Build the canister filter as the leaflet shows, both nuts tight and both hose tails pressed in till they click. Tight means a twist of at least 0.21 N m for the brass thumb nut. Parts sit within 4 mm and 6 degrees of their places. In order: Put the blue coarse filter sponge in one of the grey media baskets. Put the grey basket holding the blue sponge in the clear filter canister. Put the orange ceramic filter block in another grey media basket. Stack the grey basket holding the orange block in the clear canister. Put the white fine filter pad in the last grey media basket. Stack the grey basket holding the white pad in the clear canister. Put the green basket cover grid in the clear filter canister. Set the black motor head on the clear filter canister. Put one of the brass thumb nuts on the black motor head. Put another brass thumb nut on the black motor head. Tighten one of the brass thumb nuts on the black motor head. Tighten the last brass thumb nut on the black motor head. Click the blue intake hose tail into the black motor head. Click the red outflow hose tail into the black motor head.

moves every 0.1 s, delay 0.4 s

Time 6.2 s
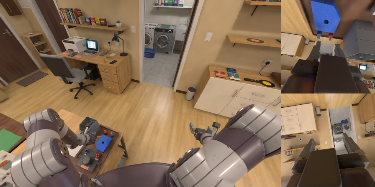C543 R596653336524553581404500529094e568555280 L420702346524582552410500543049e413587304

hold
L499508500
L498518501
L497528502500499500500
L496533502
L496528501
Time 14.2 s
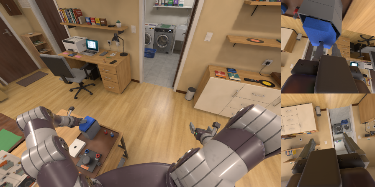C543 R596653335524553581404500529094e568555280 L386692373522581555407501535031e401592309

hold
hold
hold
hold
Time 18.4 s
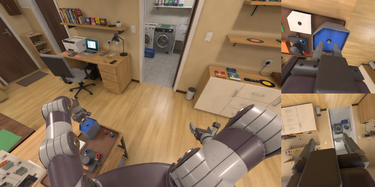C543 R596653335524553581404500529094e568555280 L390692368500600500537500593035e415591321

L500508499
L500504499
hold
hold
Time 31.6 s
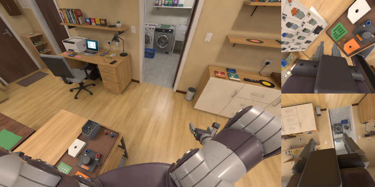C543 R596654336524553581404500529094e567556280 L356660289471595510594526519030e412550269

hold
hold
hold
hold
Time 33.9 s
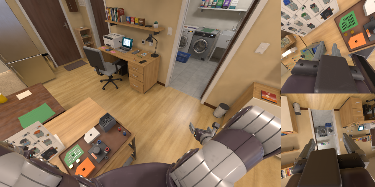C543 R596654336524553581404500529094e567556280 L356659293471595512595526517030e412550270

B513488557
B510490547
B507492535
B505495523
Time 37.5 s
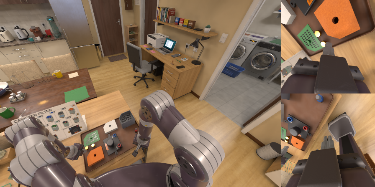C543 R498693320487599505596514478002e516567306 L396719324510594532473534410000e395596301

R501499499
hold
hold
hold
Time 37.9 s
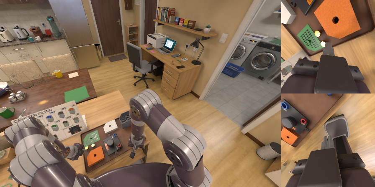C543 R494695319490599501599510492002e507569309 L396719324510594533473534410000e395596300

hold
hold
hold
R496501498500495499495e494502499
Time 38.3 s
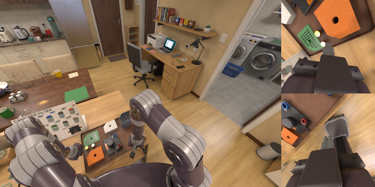C543 R494695319490599501599510492002e507569309 L396719324510594533473534410000e395596300

R479508495498481495500
R465514493497468491500
R457520492496461489500e466529483 L500500500500501500500
R452523492497458490500e459531483
R452520494499461493500e471530480
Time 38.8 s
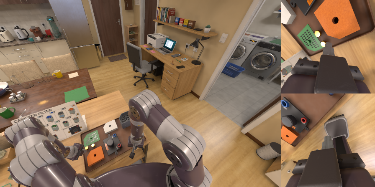C543 R490696319492600500600508502000e502570311 L396719324510594533473534410000e394596301

R450516500503458494500
R446523503510451496500
R440522505514451499500
R447519499512461499500
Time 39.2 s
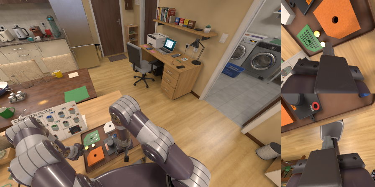C543 R474703314496600494590506543000e488577308 L396719324510594533472534410000e396596300

R459515497510470496500
R467514498508475495500
R475512498506481496500
R484510498504489498500
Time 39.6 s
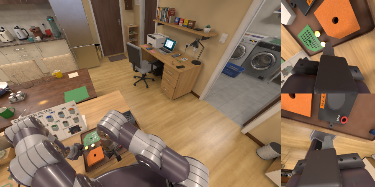C543 R454711315501600505553495585000e478587301 L396719324510594533472534410000e396596300

R491508499502496500500
R496504499
Re510509497
Re511507497
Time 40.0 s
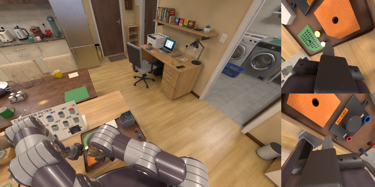C543 R441717314504599516522483596000e471599293 L396719324510594533472534410000e396596301

Re511507497
Re511507497
Re511507497
R502498499
Re511506497 L502498499
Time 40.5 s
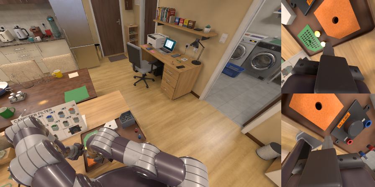C543 R439719314504598517520482596000e470602292 L396719324510594533472534410000e396596301

Re511507497
Re510508497
Re511508497 L501499499
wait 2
L501499499
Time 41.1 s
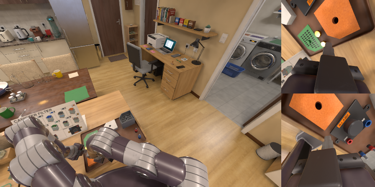C543 R440719314504598517520482596000e471602292 L397719324510594533472534410000e396595300

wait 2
R500505498 L502504499500499500500
R498511497500499500500 L502510499
R498516497 L502514499501499501500
R498516497 L501514500501499501500
R500513498500500501500 L502511499
R500509499 L502507499
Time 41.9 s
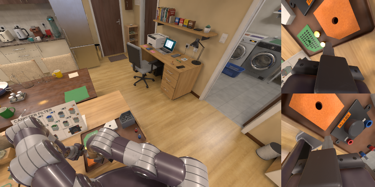C543 R439721314504598517520482596000e470604292 L397721323510594532473534410000e395598301

R501505499 L501504499
R501502499 L501502499
R500500499 L502500499
R498500500 L504499499
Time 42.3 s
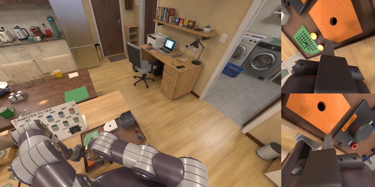C543 R438727313503598517520483596000e470610292 L397726324509594533474535410000e395603301

R497499500 L504499499
R497499500 L505499499
R497499500 L505499498
R496499500 L507499497
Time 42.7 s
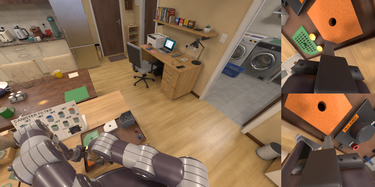C543 R438728313503598517520483597000e469611292 L398727323509594533474535410000e396604301

R495498501
hold
hold
R495490501 L507491497
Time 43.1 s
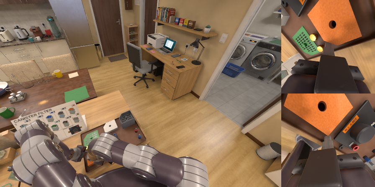C543 R437728313504598517520483596000e469612292 L398727324508594534474535410000e396604301

R496480502 L507481498
R499466507 L510470503
R504458514 L515462510
R511460525 L521464521
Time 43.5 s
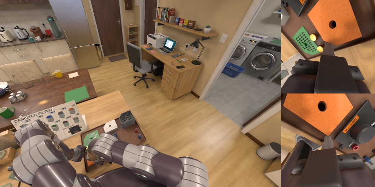C543 R438728313505598517520483597000e469611291 L398725324508594534474535410000e397602301

R516468534 L526471530
R519477540 L529480536
R521483543 L530487538
R522487544 L531491539
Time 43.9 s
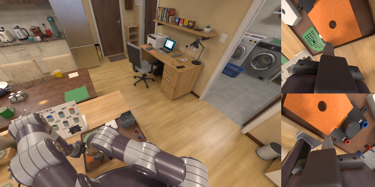C543 R440715317505598517520483597000e471601294 L401713328507594534474535410000e400592302

R522488544 L531492539
R522489544 L531492540500501499500
R522489544 L531492540
R523490545 L531492540
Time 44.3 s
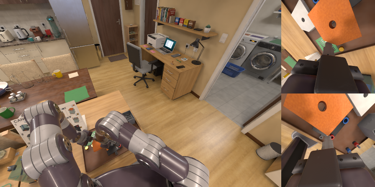C543 R451707335505599516520483597000e480591306 L412705346508594534474534410000e415583313

R523490545 L531493540
R523490545 L531493541
R523489545 L531492541
R523489545 L530492541
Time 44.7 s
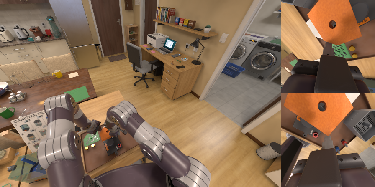C543 R462704353504599516520484597000e488589317 L423702364508594533474534410000e427582322

R522490544 L530493541
R521492541 L529494538500500499500
R518495536 L525497533
R511498526 L519500523
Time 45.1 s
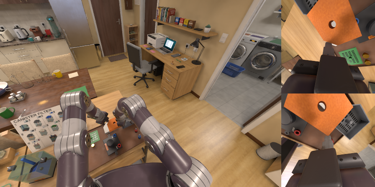C543 R472701368505599516520484597000e495589324 L433699379508594533473534410000e434584326

R505501515 L512503512
R500501506 L508502504
hold
hold
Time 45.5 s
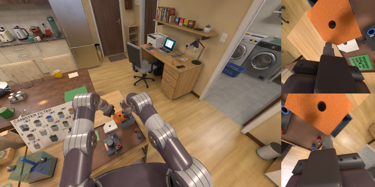C543 R481699384504599516520484597000e503593331 L442698394508594533474534410000e442590329

R497497501
hold
hold
hold
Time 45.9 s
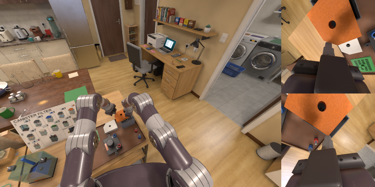C543 R483701386505599516520483597000e505595333 L444699397508594534474535410000e444593330

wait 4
B501496500
B503485500
B505474500
B505472500
B504481500
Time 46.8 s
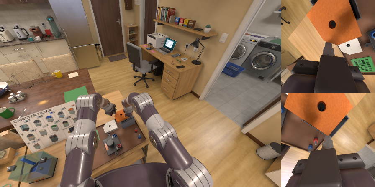C543 R483701387505599516520483597000e506595333 L444699397508594534474535410000e444593331

hold
hold
hold
hold
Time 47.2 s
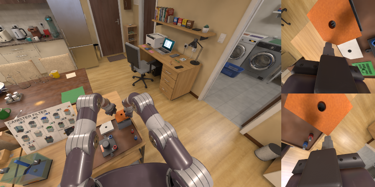C543 R482701386504599516520484597000e503595332 L443699396508594534474534410000e441593330

hold
hold
hold
hold
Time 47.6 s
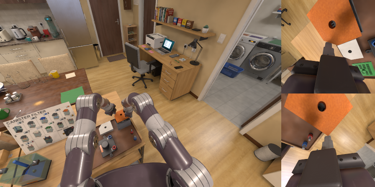C543 R483700387505599516520483597000e507595333 L445699397509594534474535410000e445593331

R495497499 L503500497
R496500498 L504502495499501499500
R497503497500500502500 L505504494498501500500
R498505497 L505506494
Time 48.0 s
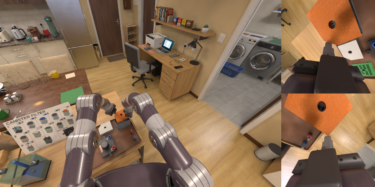C543 R482701386505599516520483597000e505595333 L444699396508594534474535410000e443593330

R497504498500499502500 L505505495
L504503496
R496498500
R497497500501500502500
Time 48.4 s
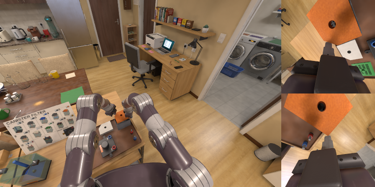C543 R483702385505599515520484597000e505596333 L444700396508594533473533410000e444594331

hold
hold
hold
hold
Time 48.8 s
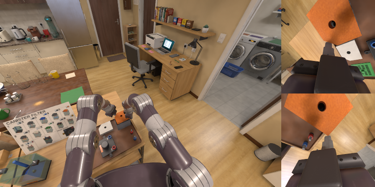C543 R483704385504599515520485597000e505597333 L444702395508594533473533410000e444594331

hold
R496501500 L503503497499500499500
R495505500500499502500 L502506496
R495506500 L503507496499500499500
R496504500 L504506497
R497501500 L504504498
R497499501 L504502498
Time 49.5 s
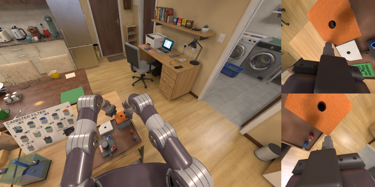C543 R483704385504599515520485597000e505597333 L444702395507594532473533409000e444595331

hold
L504500497
hold
hold
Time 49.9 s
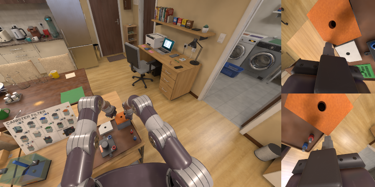C543 R482707384504599514519486597000e505600334 L444705395507594532474533409000e444597331

R496500500 L504502498
R496503500 L504505498
R497503501 L504505498
R497500501 L504503498
R498499500 L503500498
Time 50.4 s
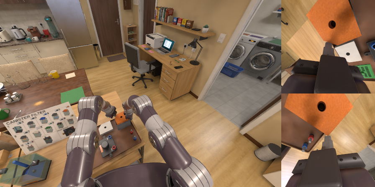C543 R482707384504599514519486597000e505600334 L444705394507594532474533409000e444597331

R499498500 L501499498
R501497500 L500499498
L499499499
R503499499
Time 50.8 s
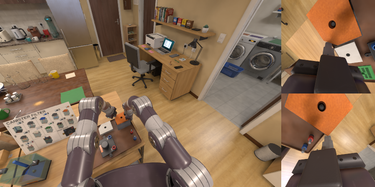C543 R482709384504599514519486597000e505602334 L444708394507595532474533409000e444599332

L499498500
R502499498
L500499499
R501499499
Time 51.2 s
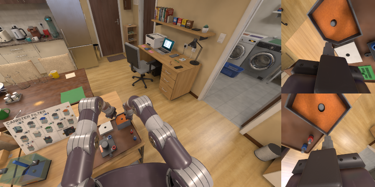C543 R482709385502599515519485597000e505601334 L443708394508595531474532409000e443600332

hold
R500498499 L501498499
R498491500 L501492499
R494485501501500502518 L500483497
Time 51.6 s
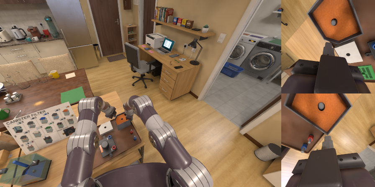C543 R483709385502599515519485597000e505601334 L443707395508595531474532409000e443600332

R483484503501501506500 L496470490501497500500
R474487504500503509534 L492463484503494500500
R476491504500509508500 L491468483504492499500
R483496503499516505500 L491478485504492498500
R487499502498520504500 L492483486504491498500
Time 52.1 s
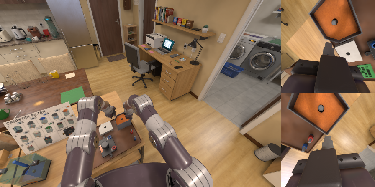C543 R482706385501599515520485597000e505598333 L443704394508595531474533409000e443597331

R489499502498520504500 L492484486505491499500
R489498502499520504500 L492485484505491499500
R491498501499516503500 L494488485504493500500
R495498499500508502500 L497494490502496500500
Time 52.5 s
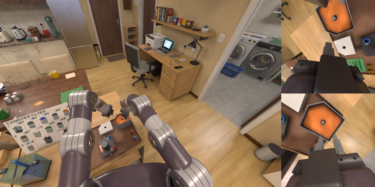C543 R471702387493599515537488592034e503601333 L439691388506592538485539409000e441580325

Re500503500 Le499498503
R501500500500500500500
hold
R499499500500503501500 L500497495501498500500e500498498
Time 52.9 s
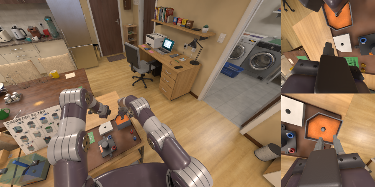C543 R467702388493599515559492581034e501603332 L436685384503590544495545411000e440575320

R495498499499510502500 L496489487503494499500
R491498500499516503500 L492484482505490499500e499487483
R490498501499518503500e498509499 L491483480506489499500e499488480
R490499502498518503500 L490484481505489499500
